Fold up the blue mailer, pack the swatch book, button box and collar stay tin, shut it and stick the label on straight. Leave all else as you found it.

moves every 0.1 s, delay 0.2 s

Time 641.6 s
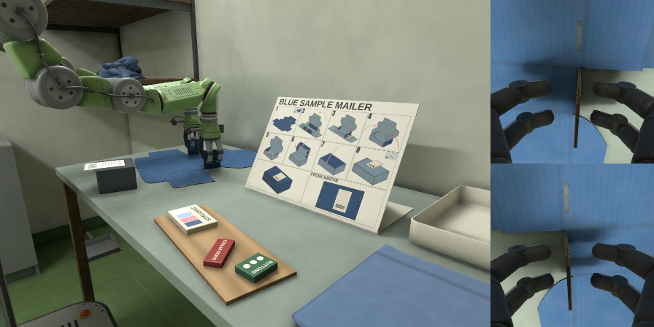C516 R465579541498600505458495591040t518472631i518528631m482528631r482472631e413513481 L441579592502600495458505591039t518528630i518473630m482473630r482528631e374514555

L499502499502500500500
hold
hold
hold
L499500499
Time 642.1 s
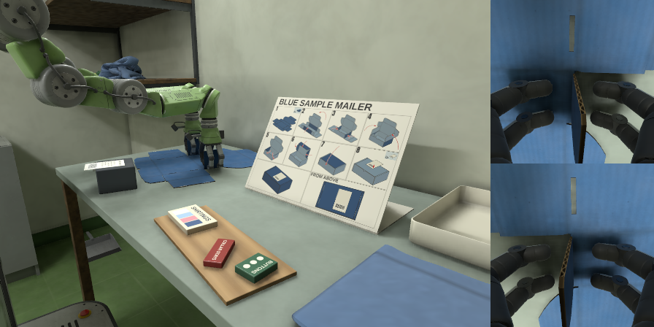C516 R466584540500600500458500591040t518472631i518528631m482528631r482472631e413514483 L441584592500600500458500591039t518528630i518473630m482473630r482528631e374514554

Rt500505500i500495500m500495500r500505500 Lt500496500i500504500m500504500r500495499
hold
Ri500495500m500495500r500505500 Lt500496500i500504500m500504500r500495500
Rt500503500i500495500m500495500r500505500 Lt500497500i500504500m500504500r500495500
Ri500495500m500495500r500505500 Li500504500m500504500r500495500
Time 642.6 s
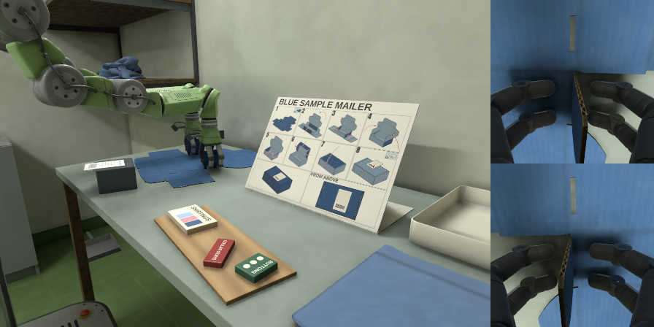C516 R466584540500600500458500591032t518476631i518524631m482524631r482476631e413514483 L442584592500600500458500591033t518524630i518476630m482476630r482525630e374514554

Rt500502500i500495500m500495500r500505500 Lt500498500i500504500m500504500r500495500
Rt500503500i500495500m500495500r500505500 Lt500497500i500504500m500504500r500495500
Rt500504500i500495500m500495500r500505500 Lt500497500i500504500m500504500r500495500
Rt500504500i500495500m500495500r500505500 Lt500496500i500504500m500504500r500495500
Rt500504500i500495500m500495500r500505500 Lt500496500i500504500m500504500r500495500
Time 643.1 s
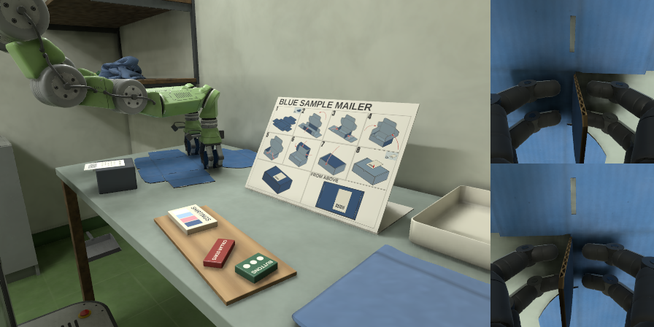C516 R466584540500600500458500591020t518480631i518516631m482516631r482483631e413514483 L441584592500600500458500591022t518520631i518482630m482482630r482517630e374514554

Rt500504500i500495500m500495500r500505500 Lt500496500i500504500m500504500r500495500
Rt500504500i500495500m500495500r500505500 Lt500496500i500504500m500504500r500495500
Rt500505500i500495500m500495500r500505500 Lt500496500i500504500m500504500r500495500
Rt500505500i500495500m500495500r500505500 Lt500496500i500504501m500504501r500495500
Rt500505500i500495500m500495500r500501500 Lt500496500i500504501m500504501r500501500
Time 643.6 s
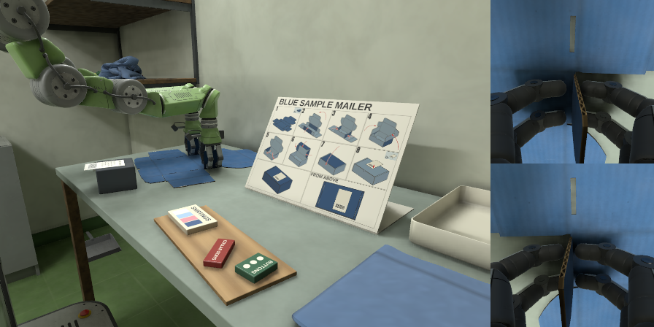C516 R466584540500600500458500591008t518486631i518510631m482510631r482490631e413514483 L441584592500600500458500591012t518515631i518487630m482487630r482511631e374514554

Rt500505500i500499500m500499500r500499500 Lt500496500i500505500m500505500r500502500
Rt500505499 Lt500496500i500505500m500505500
Rt500501499i500496498m500496498r500505498 Lt500496500i500505500m500505500
Rt500503497i500492495m500492495r500509496 Lt500500499i500501499m500501499r500498499
Rt500505495i500488492m500488492r500512493 Lt500497497i500504496m500505496r500494497
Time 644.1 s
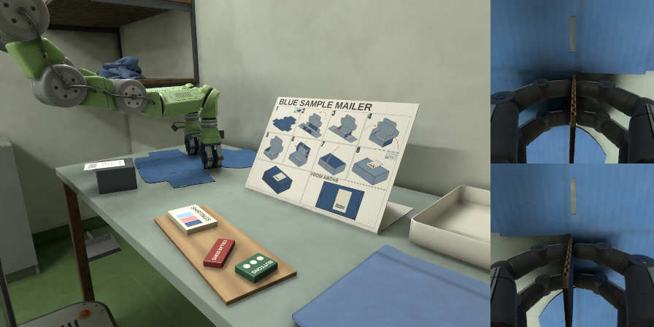C516 R466584540500600500458500591000t518492632i518508631m482508631r482490631e413514483 L441584592500600500458500591001t518509631i518493631m482492631r482511631e374514554

Rt500506495 Lt500495496i500508494m500508494r500490495
Ri500489494m500489494 Lt500494496i500509494m500509494r500490495
R500499502500497500500 L496498500500498500500
R503499506500493500500t500505497 L492498501500494500500r500492496
R505499509500491500500 L489499502500491500500
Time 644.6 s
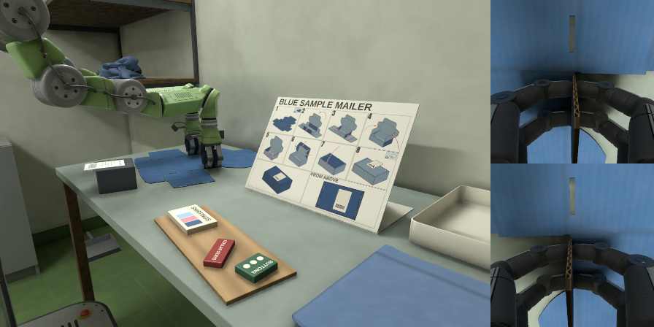C516 R466584540500600500458500591000t518492630i518506630m482506630r482492630e413514483 L441584592500600500458500591000t518508630i518494629m482494630r482508629e374514554

R505499510500491500500 L489499502500491500500
R504499507500493500500t500503498i500494497m500495497r500506497 L491499501500494500500t500498499i500504498m500504498r500496498
Rt500500499i500499500m500499500r500501500 L495499500500497500500t500499500i500501500m500501500r500499500
Rt500499500i500501500m500501500r500499500 Lt500501500i500499500m500499500r500501500
Rt500498500i500502500m500502500r500498500 Lt500502500i500498500m500498500r500502500
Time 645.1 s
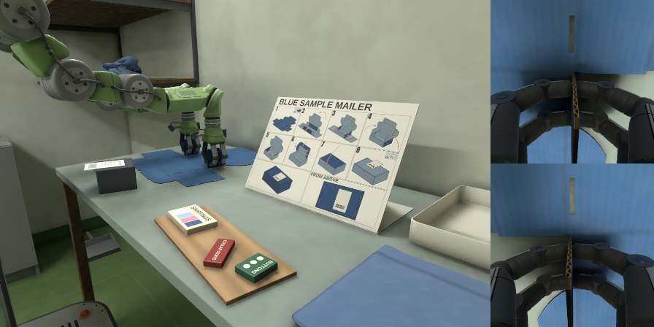C516 R468584545500600500446500584000t518491630i518506631m482506631r482492631e416511488 L437584593500600500446500584000t518508630i518493630m482494630r482508630e370519553

Rt500498500i500502500m500502500r500498500 Lt500503499i500498499m500498499r500502499
R499499499t500497500i500503500m500503500r500497500 Lt500503499i500497499m500497499r500503499
Rt500492500i500510500m500510500r500492500 Lt500507500i500491500m500491500r500508500
Rt500494500 L499499499r500507501
Li500493501m500493501
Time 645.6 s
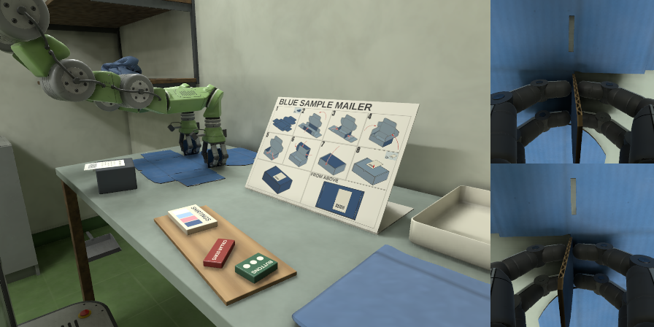C516 R468584545500600500446500584005t518488631i518509631m482509631r482488631e416511488 L437584593500600500446500584006t518512629i518490629m482490629r482511629e370519553

Rt500499500r500498500 Lt500502501
hold
hold
R499492499t500496500i500504500m500504500r500496500 L499492499t500504500i500495500m500495500r500505500
R499480499t500490501i500510500m500510500r500491500 L499480499t500510500i500490501m500490501r500510501
R490476494503500501500t500490501r500491500 L490476494498500499500m500490500r500510500
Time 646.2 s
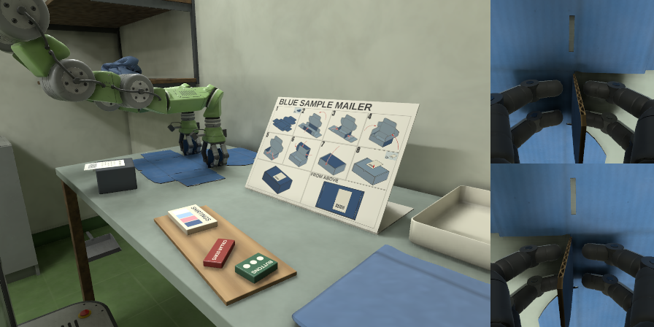C516 R468584545500600500446500584019t518482631i518518631m482518631r482482631e416511488 L437584593500600500446500584020t518518631i518482630m482482630r482518630e370519553

R475482484507500504500 L474481486493500496500
R465490476509500506500 L462489480490500494500i500497500r500503500
R461494472509500506500e472524464 L457495479490500495500m500499500
R464500469507500505500t500500499 L455500484492500497500
R469505465 L454505490
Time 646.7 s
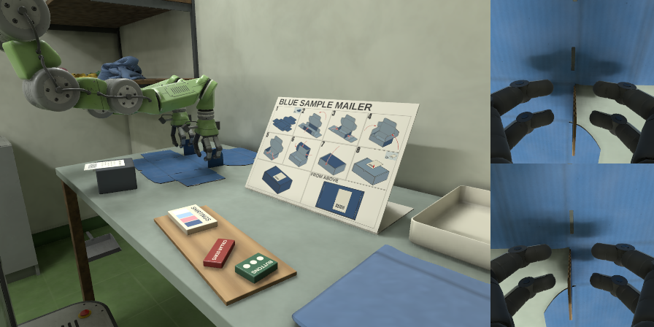C516 R460575539496600509446491584039t518472632i518527631m482527631r482473631e409515478 L428575588506600492446510584039t518528631i518473631m482472630r482528630e361526550

R472508462 L454507494
R473507461 L453507495
R472508462 L453508494
R471511464 L455511492
R474513470 L462513491
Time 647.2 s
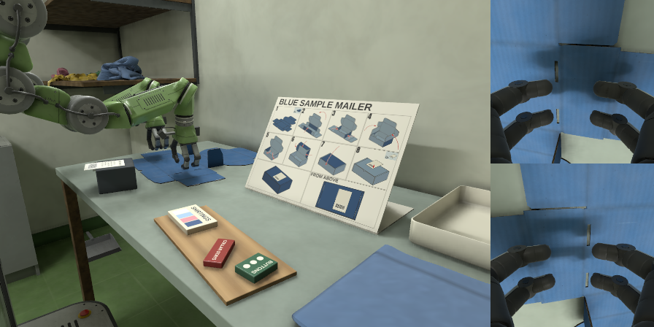C516 R444577520492599515447483583040t518472631i518528631m482528631r482473631e392524458 L404576581510598486446517583040t518528631i518472631m482472631r482528631e341536542

R479513478 L471513491
R486510487 L482510494
R493505494 L492505497
hold
hold
